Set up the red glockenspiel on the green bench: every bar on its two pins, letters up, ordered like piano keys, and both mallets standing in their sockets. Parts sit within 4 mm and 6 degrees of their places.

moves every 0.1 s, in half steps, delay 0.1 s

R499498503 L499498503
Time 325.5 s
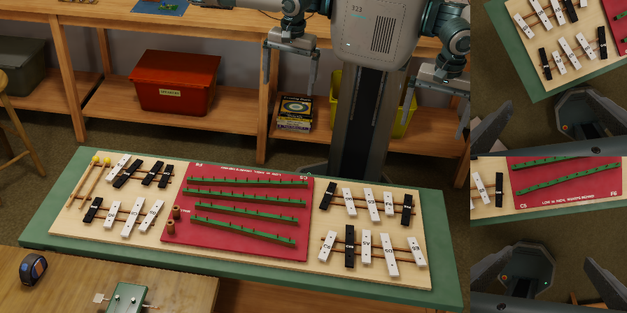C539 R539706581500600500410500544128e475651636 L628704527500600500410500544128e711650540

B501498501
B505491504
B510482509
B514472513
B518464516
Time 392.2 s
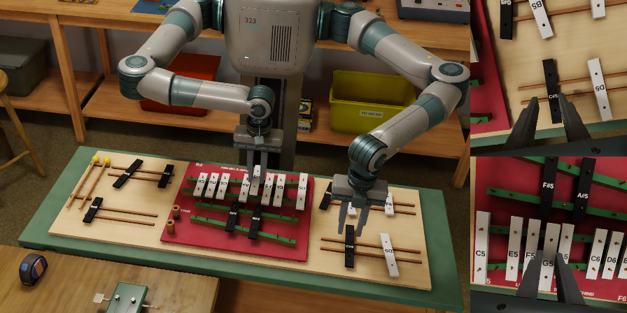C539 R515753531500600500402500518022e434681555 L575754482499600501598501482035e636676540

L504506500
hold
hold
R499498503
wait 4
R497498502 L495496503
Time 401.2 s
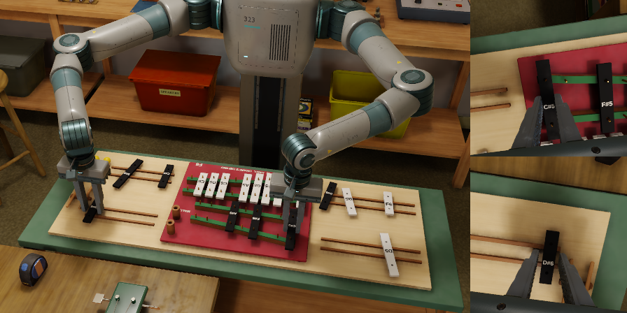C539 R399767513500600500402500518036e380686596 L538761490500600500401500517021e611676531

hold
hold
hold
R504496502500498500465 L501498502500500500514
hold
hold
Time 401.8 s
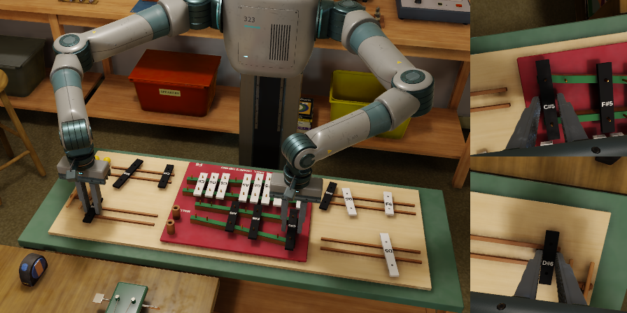C539 R399767514500600500402500518022e380686596 L538761490500600500402500517035e611676531

R501496502500500500500
R501492502 L503494501
R501484502 L503486501
R503468501 L503474501
R504450502 L502462503
R511436502 L508456502
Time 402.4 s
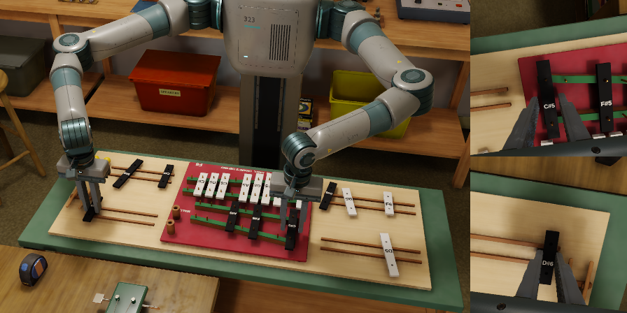C539 R399766513500600500402500518021e380685596 L538759490500600500402500517035e611676531

R523430502e505468490 L518460498
R549436499e511468484 L540470491500498500500
R582446495 L564484485500496500500
R614464493 L589494479501494502500e557494518
R640478493 L610498474501492502500
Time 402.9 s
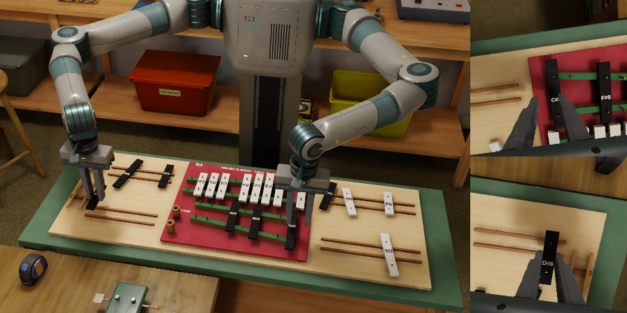C539 R405754513500600500402500518021e381679595 L543752489500600500401500516035e615672532

R658490493e551500436 L621498470500492500500
R667494493e560500430 L627498468500492500500
R668496491e570500424 L630498469500492500500
R668498491e578502421 L632500469500492500500
R667500493e583502422 L630498469500492500500
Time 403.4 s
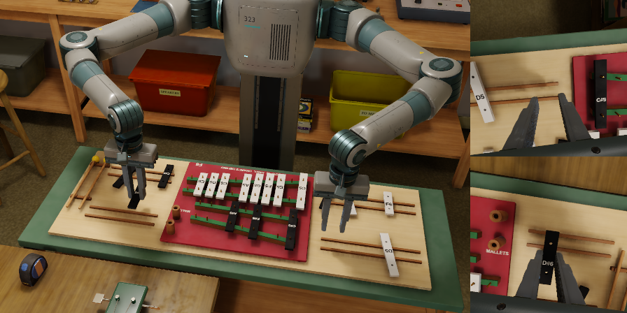C539 R436751511499600500402499518021e391678583 L566752483500600500401500511035e631671538

R662500493 L630498469499492498500
R646502494 L622498471499492498500
R621506496 L613504472499492498500
R589510497 L593508478500494500500
R554510499 L566512484500496500500
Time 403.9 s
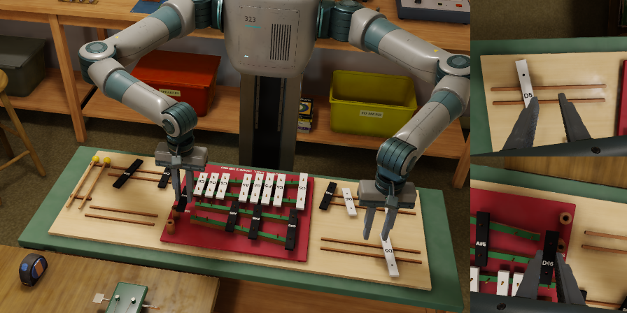C539 R467752509499600500402499518021e407679569 L592753476500600500400500505035e643673544

R529510500 L541512490
R511508502 L519510497
L507506500
hold
hold
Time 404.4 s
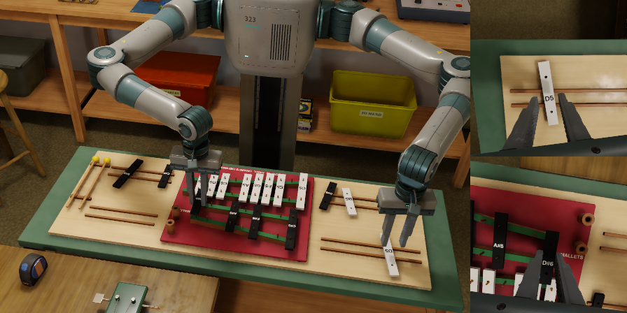C539 R474754508500600500402500518021e411680566 L601756473499600500400499504035e646675546

hold
L499498503
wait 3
R497498502 L497496502
R495500503 L495496503
hold
R495498503
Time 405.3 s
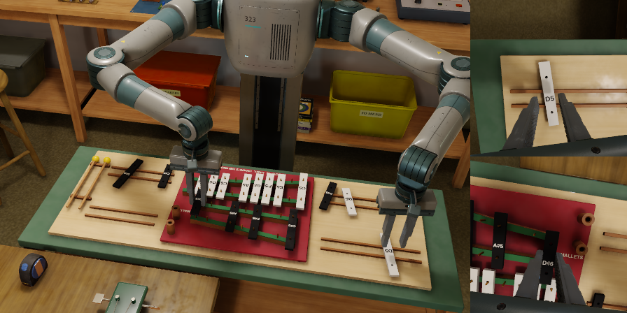C539 R474754509500600500402500518021e411680566 L601756473499600500400499504035e646675546

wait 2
R499498503
hold
R499502503 L499504503
R499506503 L498510504
R500512500 L498520504
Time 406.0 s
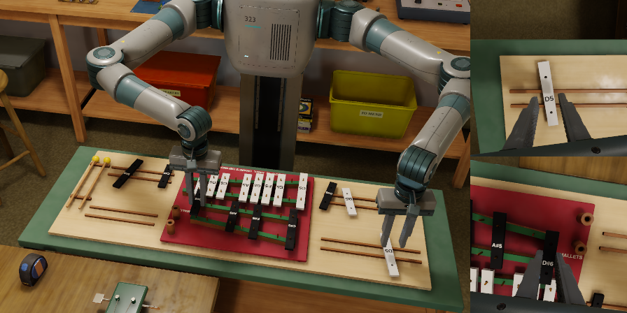C539 R474754509500600500402500518021e411681566 L601756473499600500400499504035e645675546

R499518498 L499528506499498498500
R499520498 L499534506
R500522500 L499536506
R498520501 L499532503
R498518501 L499528503e486512490
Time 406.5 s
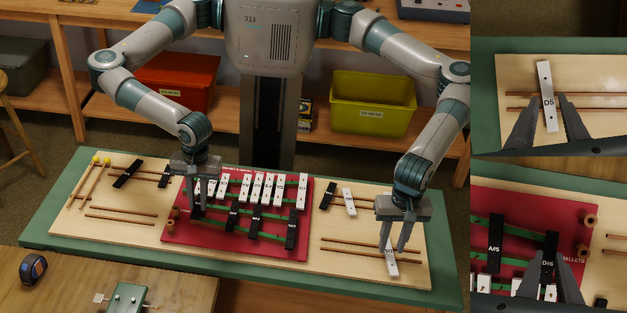C539 R474758508500600500402500518021e412683566 L601763474500600500400500503035e645678545

R498514501 L499522503
R499508503 L499514503500500500500
R499504503 L499508503
hold
hold
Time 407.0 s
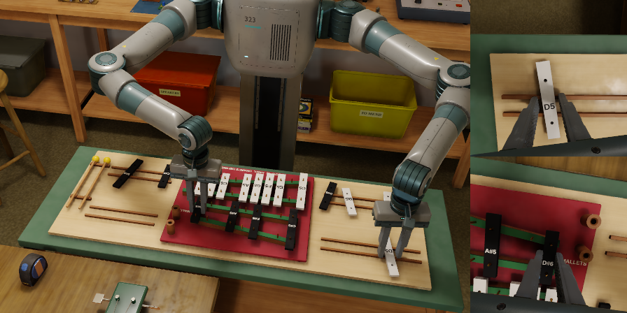C539 R474761508500600500402500518021e412684566 L601767474500600500400500503035e645680545

hold
R499498503500500500514 L497496502500500500465
hold
hold
L499496503
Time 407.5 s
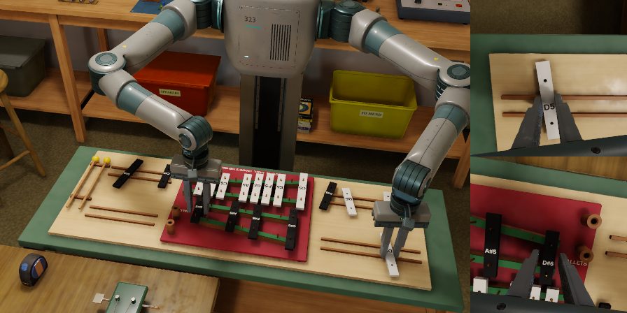C539 R474761508500600500402500518035e412685566 L601767474500600500400500503021e644680545

hold
R497490502 L499490503
R497482502 L499480503
R497468502 L499462503
R498458504 L498444504
R497456509 L488434510
R490462518 L476430522500502500500
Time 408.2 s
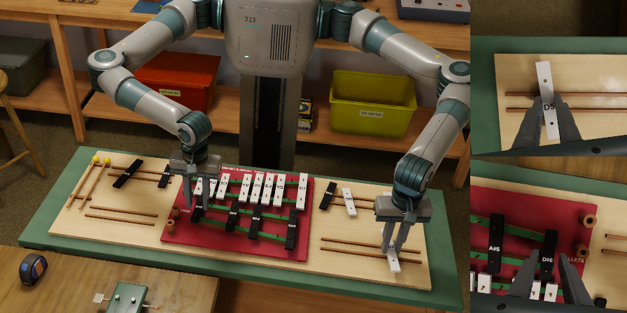C539 R474756508500600500402500518035e411682566 L601761474500600500400500503021e645678545

R480474532 L452438543500504500500
R469484548 L429450567502506499500e497470499
R459494565 L401468590502508499500
R449498576 L383482606502508499500
R446498582e430496557 L372492618500508500500
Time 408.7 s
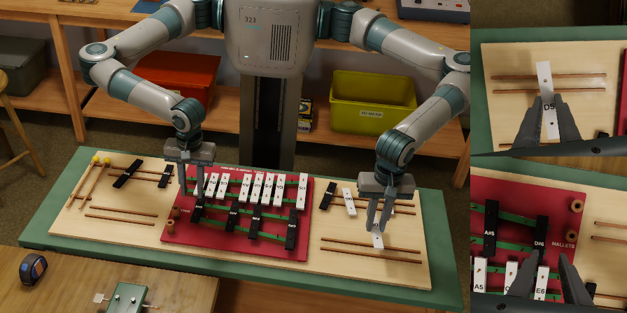C539 R469752516500600500402500518035e405680570 L588751485501600500400501506021e646672546

R444498586e430498562 L368496623501510502500
R445498588e435496561 L366498624501510502500
R445500588e434500567 L364500626503510501500
R445500588e436498567 L368502623503510501500
R444498586 L371500617501510502500e419496459
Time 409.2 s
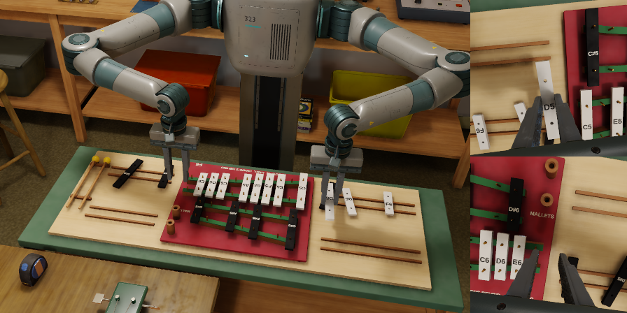C539 R458752533500600500402500518035e391679583 L562751509501600500401501513021e640670543

R448500581 L388504603501508502500
R453504575 L408506586501506502500
R465510561 L437512562
R475514542 L463512538
R487512525 L483510518501502502500
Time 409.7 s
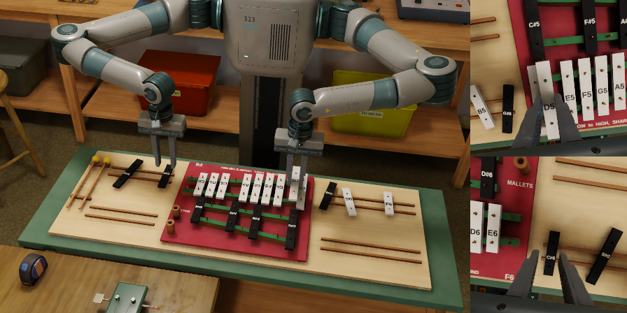C539 R448754548500600500402500518035e380678597 L542752527501600500402501517021e625670536

R494510513500500500500 L495506508
R499506506 L499504503
hold
hold
hold
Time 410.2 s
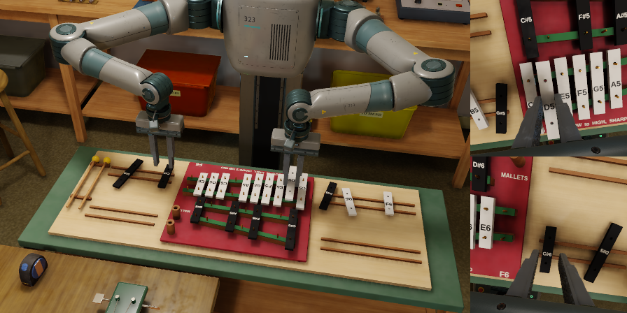C539 R446756550500600500402500518035e378680600 L540754528500600500402500518021e624671535

hold
hold
R504498502
R506498501 L503498501
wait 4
R501506502 L502502503
R501514502 L502504503
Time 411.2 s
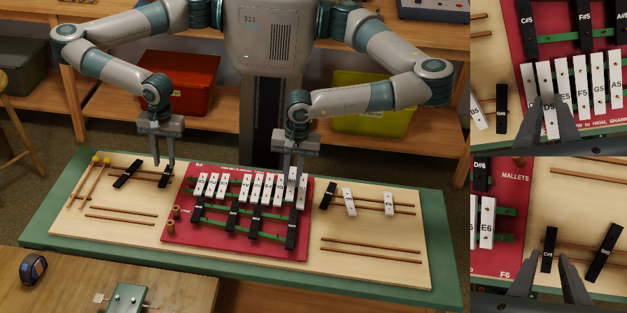C539 R447756550500600500402500518035e378680599 L540754528500600500402500518021e624671535

R502526503 L503510501
R502532503 L503512501
R500536504 L501514502
R499536503 L501514502
R499534503 L501514502
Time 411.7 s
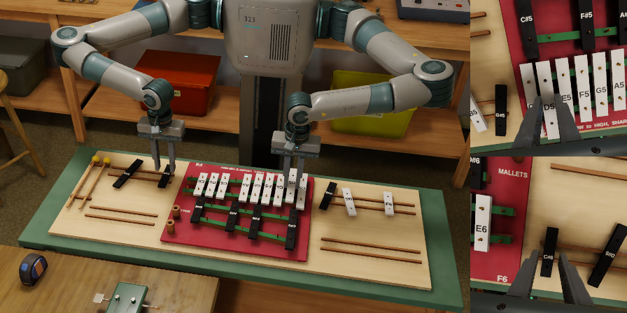C539 R447761550500600500402500518035e378683599 L541756528500600500402500518021e624672535

R501530502 L501512502
R501522502 L501508502
R501516502 L501506502499500498500
hold
hold
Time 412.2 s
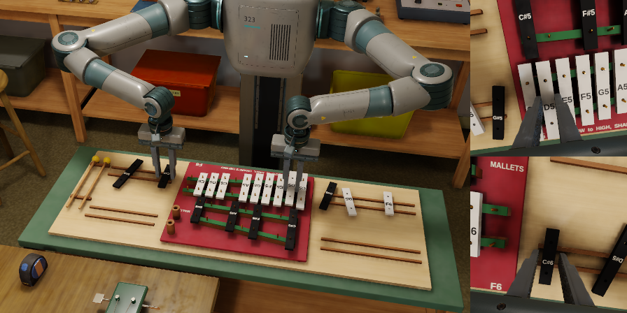C539 R447767550500600500402500518035e379686599 L541759528500600500402500518021e623674535

hold
hold
R501498502500500500465 L502498503498500501514
hold
hold
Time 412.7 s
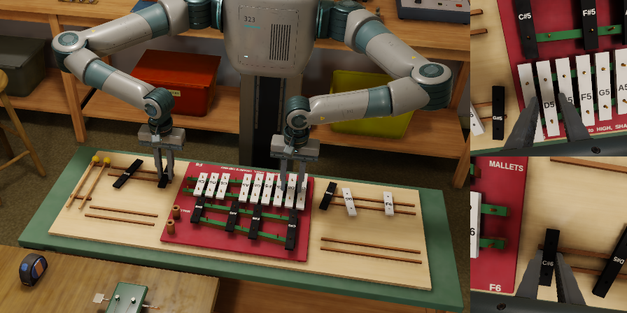C539 R447767550500600500402500518022e379686599 L541759528500600500402500518035e623674534

L501498502
R501494502 L501494502
R501484502 L501488502
R503468501 L501478502
R503450501 L503468501
R507438496 L507466500
